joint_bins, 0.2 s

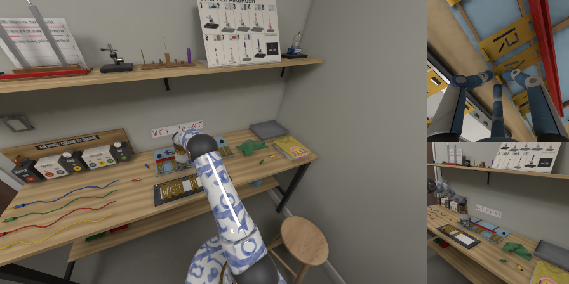R joints -7 51 0 74 -2 44 67, 675 76 883, 20 0 -98, 52 -85 10, 21, tips 0 -18 146, 16 9 147, -17 9 146. Torso joints 540. Base. Camera 21 121 1577, 73 -27 -62, -35 -94 0

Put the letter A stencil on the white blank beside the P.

128 128 128 128 128 128 128 25 128 130 128 126 127 128 130 127 128 128 128 128 128
